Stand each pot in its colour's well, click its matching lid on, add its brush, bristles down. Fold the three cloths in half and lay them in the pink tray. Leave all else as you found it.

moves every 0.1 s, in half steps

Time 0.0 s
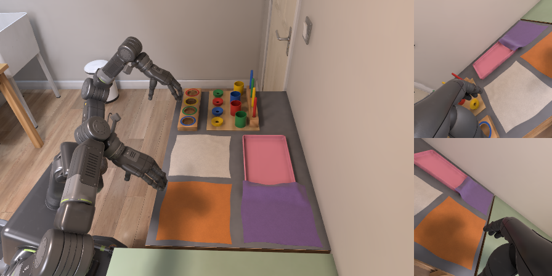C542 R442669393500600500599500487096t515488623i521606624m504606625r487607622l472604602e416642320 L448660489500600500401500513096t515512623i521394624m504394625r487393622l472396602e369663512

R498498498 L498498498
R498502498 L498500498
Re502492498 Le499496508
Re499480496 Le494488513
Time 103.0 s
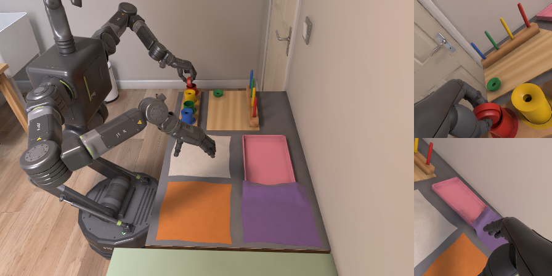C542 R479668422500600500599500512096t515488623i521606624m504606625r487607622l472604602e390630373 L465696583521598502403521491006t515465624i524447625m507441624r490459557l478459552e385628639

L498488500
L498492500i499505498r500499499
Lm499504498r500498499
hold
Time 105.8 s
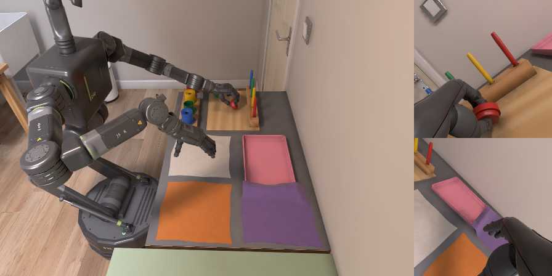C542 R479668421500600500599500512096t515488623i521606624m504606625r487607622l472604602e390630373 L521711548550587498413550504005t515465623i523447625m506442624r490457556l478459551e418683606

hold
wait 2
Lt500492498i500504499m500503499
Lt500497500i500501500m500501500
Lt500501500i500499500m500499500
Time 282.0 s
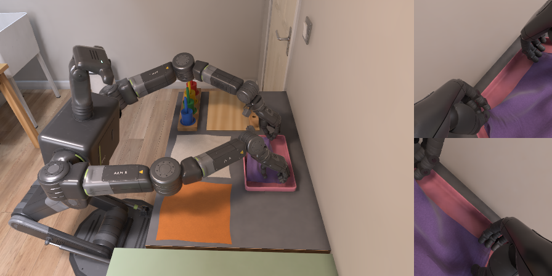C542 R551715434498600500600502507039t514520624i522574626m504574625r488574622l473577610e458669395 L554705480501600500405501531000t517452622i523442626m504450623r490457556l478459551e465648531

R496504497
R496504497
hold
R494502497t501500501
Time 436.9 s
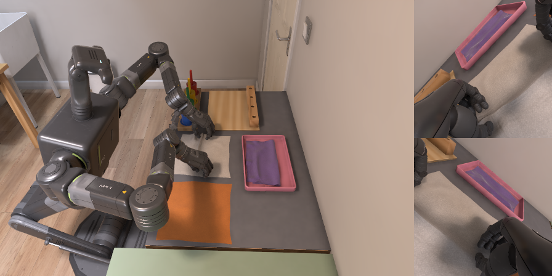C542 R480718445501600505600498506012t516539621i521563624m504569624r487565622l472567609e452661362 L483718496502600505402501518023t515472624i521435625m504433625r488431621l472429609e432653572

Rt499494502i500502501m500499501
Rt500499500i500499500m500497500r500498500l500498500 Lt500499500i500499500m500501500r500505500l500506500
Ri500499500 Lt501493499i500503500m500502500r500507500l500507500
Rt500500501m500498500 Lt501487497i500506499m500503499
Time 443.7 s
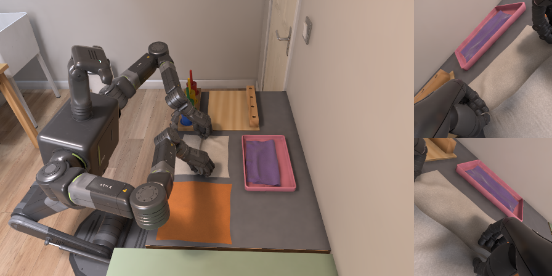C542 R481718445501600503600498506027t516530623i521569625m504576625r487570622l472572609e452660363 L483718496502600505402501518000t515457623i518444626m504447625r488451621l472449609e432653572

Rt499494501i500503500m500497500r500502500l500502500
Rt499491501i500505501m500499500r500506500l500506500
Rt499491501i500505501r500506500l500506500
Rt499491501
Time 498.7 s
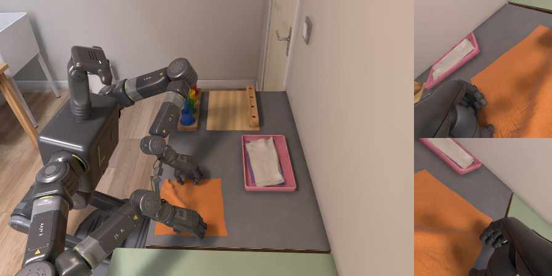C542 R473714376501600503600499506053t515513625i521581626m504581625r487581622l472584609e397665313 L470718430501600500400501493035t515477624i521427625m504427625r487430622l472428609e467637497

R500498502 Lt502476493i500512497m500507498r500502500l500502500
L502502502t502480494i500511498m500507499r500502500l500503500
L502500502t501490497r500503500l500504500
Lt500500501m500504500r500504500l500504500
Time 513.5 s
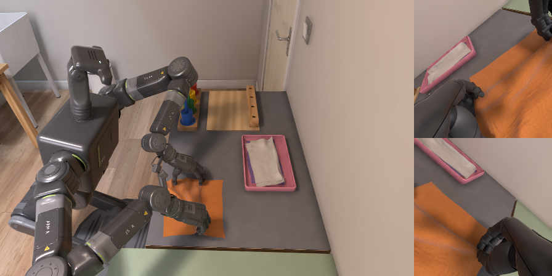C542 R480712381501600506599498510000t515545621i520559625m504557624r487554622l473556609e404664315 L469718430501600497400501499088t515503624i521404625m504398625r487404622l472404607e467638500

L496500501m500496500
L496500501t500504499
Lt500501500i500501500r500501499l500498499
Lt500493502i500505501m500502501r500504499l499500500
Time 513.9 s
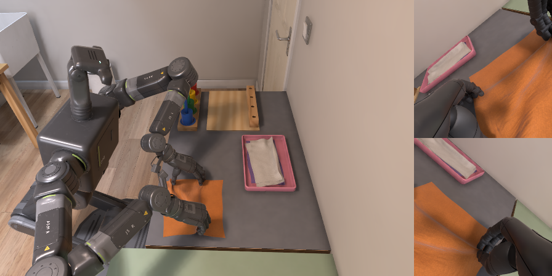C542 R480712381501600506599498510000t515545621i520559625m504557624r487554622l473556609e404664315 L469718430501600497400501499093t515507624i521402625m504396625r488402622l473405607e467638499

Lt500486502i500507501m500505501
Lt500482502i500508501m500506501
Lt500479501i500509501m500508501l500498499
hold
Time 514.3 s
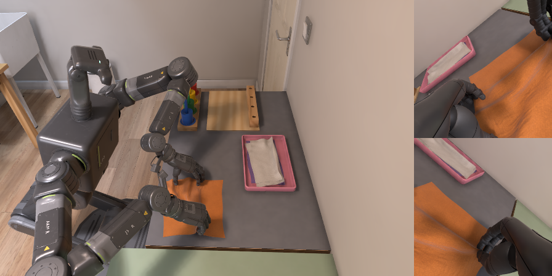C542 R480712381501600506599498510000t515545621i520559625m504557624r487554622l473556609e404664315 L469717430500600497400500500073t515494626i521413627m504400626r488405621l473407608e467638500

Lt501490500i500502500m500505500r500501500l500499499
Lt500497500i500498500m500503500r500502500
Lt500501499i500496499m500502500r500503501l499499500
Lt500503499i500496499m500501500
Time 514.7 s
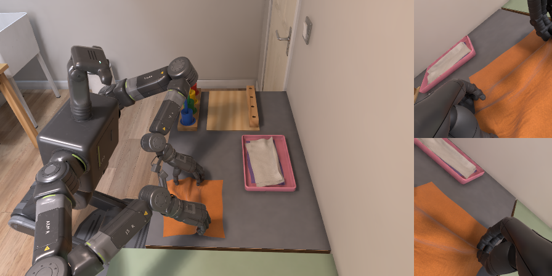C542 R480712381501600506599498510000t515545621i520559625m504557624r487554622l473556609e404664315 L469717430500600497400500499072t515494626i521411626m504402625r488408622l473408608e467638500

L499500504t500505499i500496499
L497492504t500503499i500498499m500501500r500502500l500501500
L499484504
L502480502t500502500i500499500m500501500r499500500l500499500
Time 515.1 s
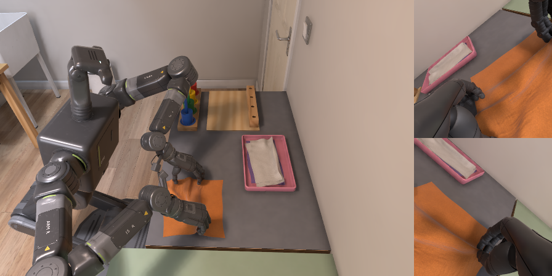C542 R480712381501600506599498510000t515545621i520559625m504557624r487554622l473556609e404664315 L469716430500600497400500499076t515497625i521409625m504403625r488410622l472409608e467637500

L504480503t500502500m500503500r499498500l500497499
L504482503t500502500i500498500m500503500r500497500l500497499e493486505
L504486503t500499500i500502500m500503500r500500499l500501500
L504490501t501500500i500501500m499500500r500501500
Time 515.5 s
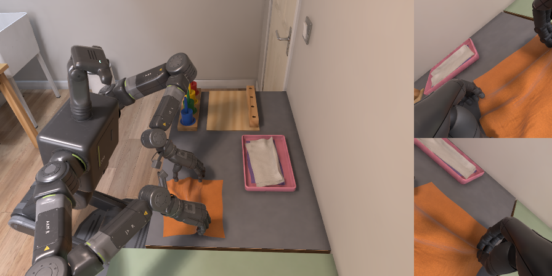C542 R480712381501600506599498510000t515545621i520559625m504557624r487554622l473556609e404664315 L470713430500600497400500499076t515498625i521408625m504407625r487408621l472407608e466634501

L506496501498502498500t501491500i500505500m500502500r500504500l500504501
L508498503t500499500i500503500m500503500
L506500503500502500500t500498500i500504500m500505500r500505500l500504501
L506498503t500498500i500504500m500505500r500504500
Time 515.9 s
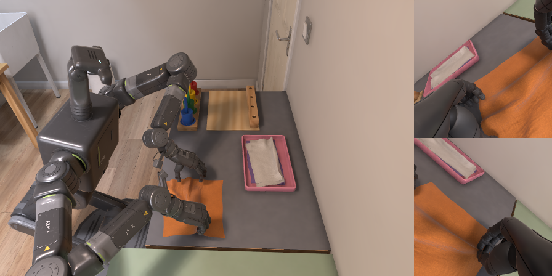C542 R480712381501600506599498510000t515545621i520559625m504557624r487554622l473556609e404664315 L472713430501600497400501501068t515495625i521413626m504410625r487413622l472411609e466635502

L506498503500502500500t500498500i500505500m500505500r500505500l500505501
L506498503t500498500i500505500m500505500r500504500
L506498503500502500500t500494500i500505500m500505500r500505500l500506500
L506498503500502500500t500492500i500505500m500505500r500504500
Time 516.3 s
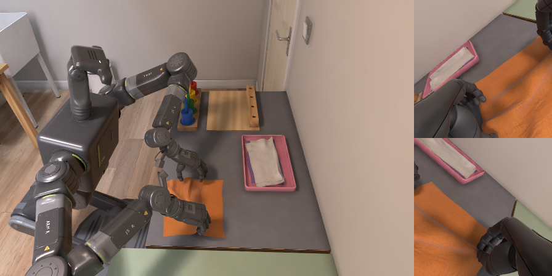C542 R480712381501600506599498510000t515545621i520559625m504557624r487554622l473556609e404664315 L473713430501600497400501502057t515490625i521419625m504417625r488418622l472418609e466635503

L506498501500502500500t500491500i500505500m500505500r500505500l500504500
L506498501500502500500t500497500i500504500m500505500r500505500l500503500
L504500503t500497500i500503500m500505500
L502506502498502500500t500497499i500503500m500501500
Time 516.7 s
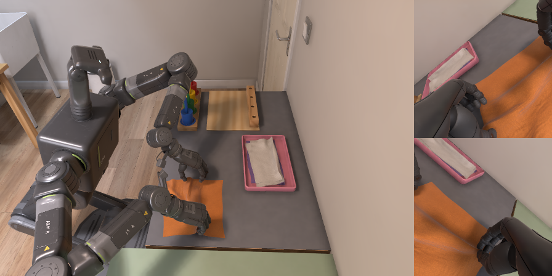C542 R480712381501600506599498510000t515545621i520559625m504557624r487554622l473556609e404664315 L475713430500600497400500503046t515484625i521424626m504422625r488423622l472421609e466635504

L500512502t500500499i500501500m500501500
L500514502t500498500i500502500m500501500r500501500l500501500
L498514502t500491499i500505499m500504499
L498512502t499500500i500501500m500501500
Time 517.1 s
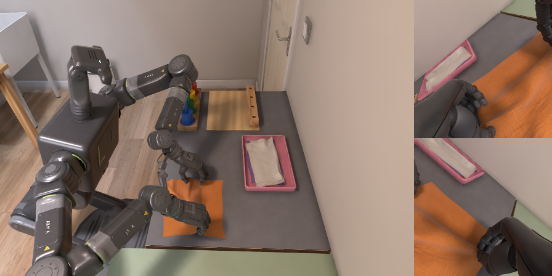C542 R480712381501600506599498510000t515545621i520559625m504557624r487554622l473556609e404664315 L475716430500600496400500504040t515480624i521427625m504424625r488425622l472422609e467637504

L498508502t500501500i500498500m500501500
L498506502
L498506502
hold
hold
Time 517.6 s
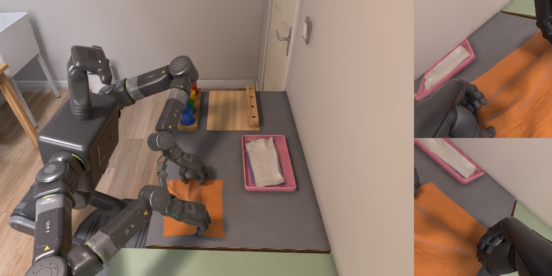C542 R480712381501600506599498510000t515545621i520559625m504557624r487554622l473556609e404664315 L475718430501600496400501504041t515481624i521425625m504425625r488425622l472422609e467639504

hold
L500502502r500502500l500503500
L502502502t500493499i500504500m500502500r500505500l500506500
L502502502t501484497i500508499m500504499r500505500
L502502502t502473493i500513497m500506498
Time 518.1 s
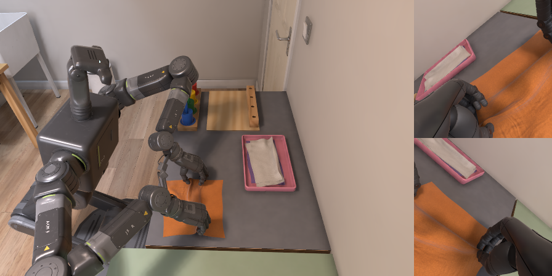C542 R480712381501600506599498510000t515545621i520559625m504557624r487554622l473556609e404664315 L475718430500600496400501504027t515471623i521431625m504427624r488429622l472428609e467639504

L502502502t503473491i499514496m500509498r500503500l501503500
Lt502484495i499510498r500504500l501504500
R498496502 L500500502t500497500i500504500m500506500r500505500l500505500
L502498502t499506504i500500501r500506500l500505500
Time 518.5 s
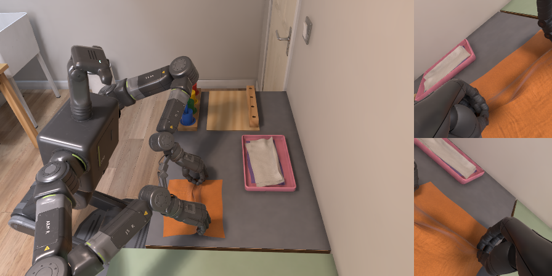C542 R480712381501600506599498510000t515545621i520559625m504557624r487554622l473556609e404664315 L476718430501600496400501504000t517453618i520441623m504435623r488434622l472433609e468639504

L502498502t499508504i500499501m500502501r500505500l500505500
L502498502t499508503r500504500l500504500
L502500502t499507503i500498501m500500501r500501500l500501500
L502500502t499510503i501496501m500498501r500497500l500497500
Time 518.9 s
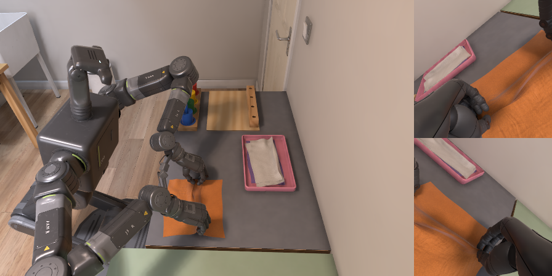C542 R480712381501600506599498510000t515545621i520559625m504557624r487554622l473556609e404664315 L477718430501600496400501504008t516461622i520440624m504437624r488438622l472436609e468639504

Lt499512503i501494502m500497502r500495500l500495500
L500500502t499512503m500496502r500495500l500495500
Lt499513503i500497501
Lt499512502i500497500m500496501r500499500
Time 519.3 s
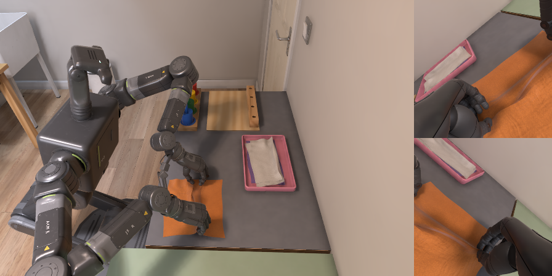C542 R480712381501600506599498510000t515545621i520559625m504557624r487554622l473556609e404664315 L477718430501600496400501504016t516466623i521435625m504436625r488433622l472431609e468639504

Lt499513502m500496501
Lt498514502i500499500
hold
Lt499514502i500501500
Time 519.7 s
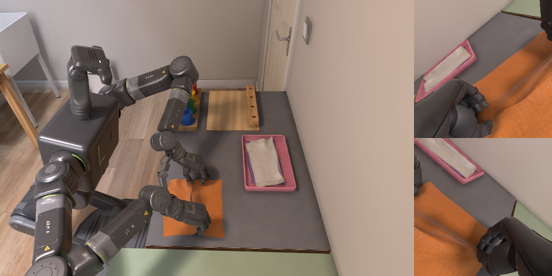C542 R480712381501600506599498510000t515545621i520559625m504557624r487554622l473556609e404664315 L477718430501600496400501504022t515470623i521433625m504434625r488433622l472431609e468639504

Lt499514502m500498501
Lt499514502
hold
Lt500501501i500502500m500501500r500505500l500506500
L496502501t500495499i500504499m500502499
R498496502 L496496501t500494499r500505500
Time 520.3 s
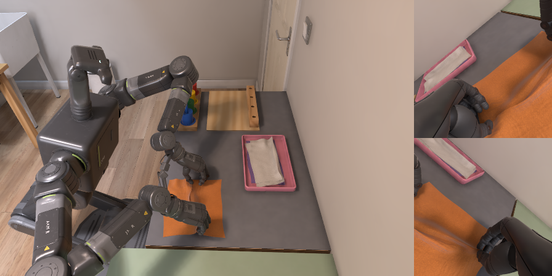C542 R480712381501600506599498510000t515545621i520559625m504557624r487554622l473556609e404664315 L477718430500600496400500504019t515469623i521437625m504434625r488437622l472436609e468639504

R500494502 L496490501m500503499l500502500e496486499
R500492502 L498482502t500499500m500501500e494484499
R498492502 L498480502t500510502i500493501m500495501r500491500l500491500
R498490502 L498478502
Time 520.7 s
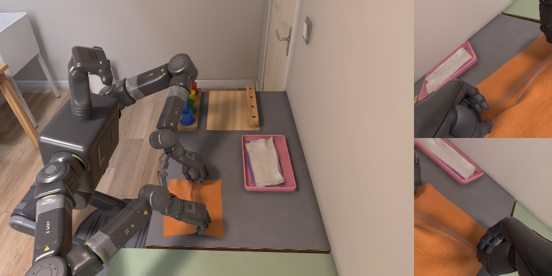C542 R480711381501600506599498510000t515545621i520559625m504557624r487554622l473556609e404664315 L477715430500600496400500504018t515468623i521436625m504434625r488437622l472435609e467637505

R498490502 L494476503t500507501i500495501m500497501r500494500l501493500
R500490502 L494476503t500506500i500494500m500495500r500494500l501494500
R500492502 L494480503t500502500i500498500m500499500r500498500l500498500
R500492502 L494488501t500507500i500494500m500494500r500493500l500494500
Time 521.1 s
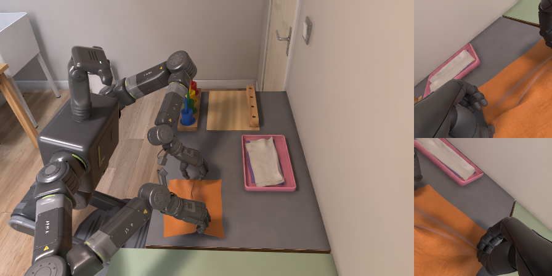C542 R480709381501600506599498510000t515545621i520559625m504557624r487554622l473556609e404663315 L476710430500600496400501504034t515478625i521428625m504429625r488428622l472426609e466634506

R498492502 L494494501t500502500i500498500m500498500r500498500l500498500
R498492502 L494498501t500507500i500493500m500493500r500494500l500493500
R498492502 L494498503t500502500i500498500m500498500r500499500l500498500
R500492502 L494498503t500507500i500494500m500494500r500494500l500494500
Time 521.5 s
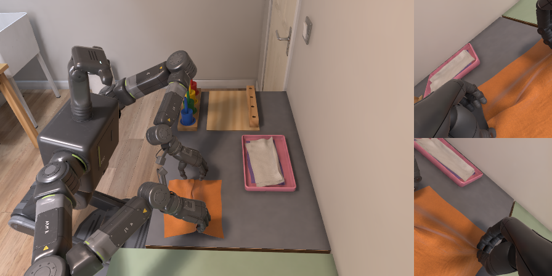C542 R480708381501600506599498510000t515545621i520559625m504557624r487554622l473556609e404663315 L475710430500600496400500504045t515483625i521423625m504423625r487423622l472420610e466634505

R500492502 Lt500502500i500499500m500498500r500498500l500499500
R498492502 L496498501t500507500i500494500m500493500r500493500l500495500
R498492502 L494498501t500502500i500498500m500498500r500498500l500498500
R498492502 L494498503t500507500i500493500m500494500r500493500l500493499
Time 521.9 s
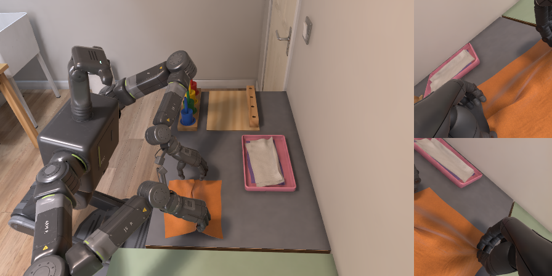C542 R480707381501600506599498510000t515545621i520559625m504557624r487554622l473556609e404663315 L474710430500600496400501504055t515488625i521418625m504418626r487417622l472415610e466634505

R498492502m500494498 L494498503t500502500i500498500m500498500r500498500l500498500
R498492502 L494498501t500507500i500493500m500493500r500493500l501497500
R500492502 L494498501t500507500i500493500m500493500r500494500l501497500
Ri500484494 Li500494500l500496499
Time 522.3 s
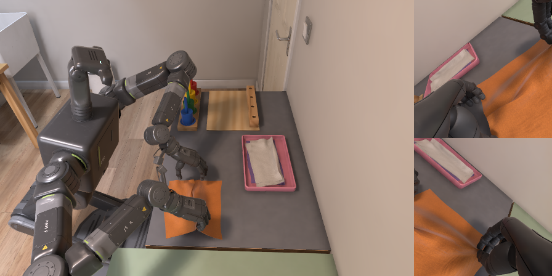C542 R480706381501600506599498510000t515545621i520559625m504557624r487554622l473556609e404662315 L473710430500600496400501504071t515496625i521410626m504410626r487410622l473410609e465634505

Rm501494497 Ll500496499
hold
Rl500499500
Lt500498500i500503500m500503500r500502500l500501500
L498502500t500497500i500502500m500501500
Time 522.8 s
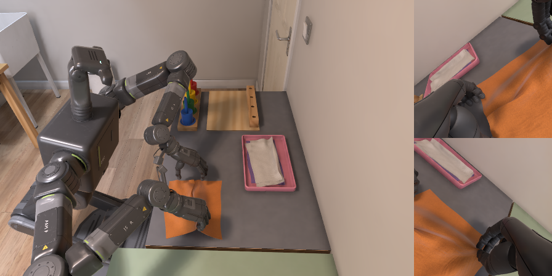C542 R480706381501600506599498510000t515546621i521559625m504557624r487554622l473556609e404662315 L473710430500600496400501504073t515498625i521409626m504409626r487409622l473409609e465634505

L496504497500498500500t501488500i499506500m500503499r500505500l499502501
L496506497t500497500i500504500m500504500l499500500
R498498502 L496504499t500497500i500504500m500505500r500504500l499501499
L496504499t500499500i500503500m500505501r500503500l500502500
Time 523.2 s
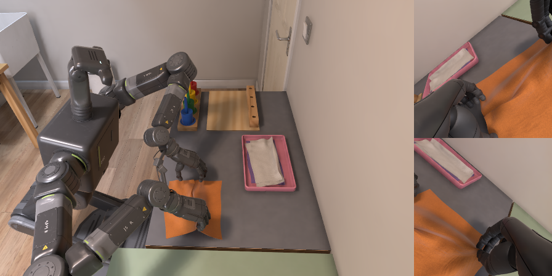C542 R480706381501600506599498510000t515546621i521559625m504557624r487554622l473556609e404662315 L472712429500600496400500503061t515491625i521415626m504415625r487414622l473414609e466635503

L496506497t500494500i500503500m500501500r500505500l500503500
L496506497500498500500t500500499m500502500r500502500l500502500
L496506499t500497500i500504500m500505500r500504500l500504500
L496510499t500495500m500503500
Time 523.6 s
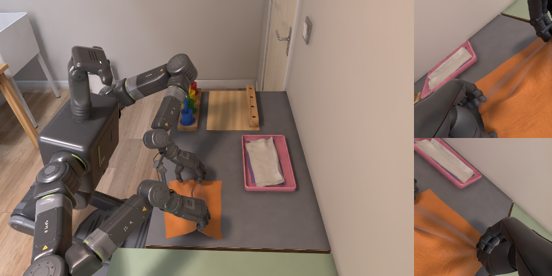C542 R480706381501600506599498510000t515546621i521559625m504557624r487554622l473556609e404662315 L472713429500600497400500502054t515488624i521419626m504419626r487419622l473418609e466636502

L498514502t501485498i500508499m500504499r500503500l500502500
L500514502t499500500i500501500m500501500
L500514502t500493499i500505499m500505499r500507500l500507500
L498514502t499506500i500498500m500501500r500501500l500501500e501504492
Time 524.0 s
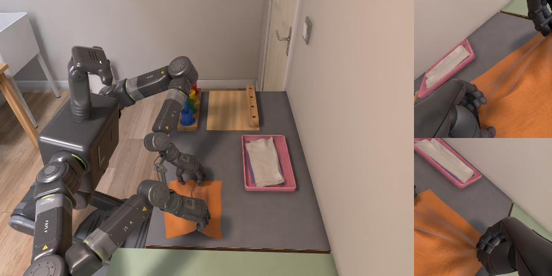C542 R480706381501600506599498510000t515546621i521559625m504557624r487554622l473556609e404662315 L472717429500600497400500502041t515480624i521424625m504423625r487424622l472422610e467638501

L498510502t500504500l500499500
hold
Lt500506501i500497501m500496501r500496499l500496500
Lt500507501i500497500m500495501
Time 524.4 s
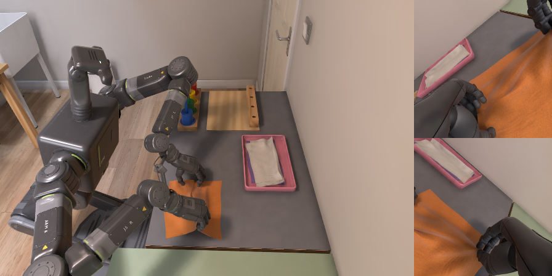C542 R480706381501600506599498510000t515546621i521559625m504557624r487554622l473556609e404662315 L472718429501600497400501502046t515482624i521420626m504423625r487420622l472418610e467638500

Lt500508501i500498500m500494501
Lt500508501m500494501r500499500
Lt500508500
Lt500508500m500496501
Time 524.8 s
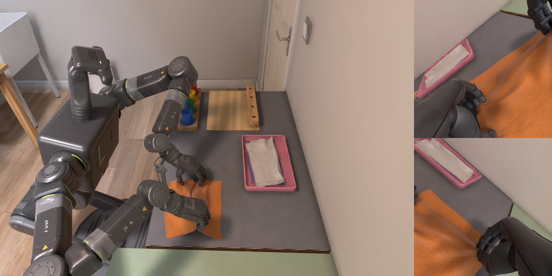C542 R480706381501600506599498510000t515546621i521559625m504557624r487554622l473556609e404662315 L472718429500600497400501502051t515485625i521419625m504419625r487419621l472417610e467637500

Lt500510500i500498500m500494501r500498500l500498500
Lt501508500m500493501l500497500
Lt501508499i500496500m500491500r500496500l500496500
Lt501507499m500490500
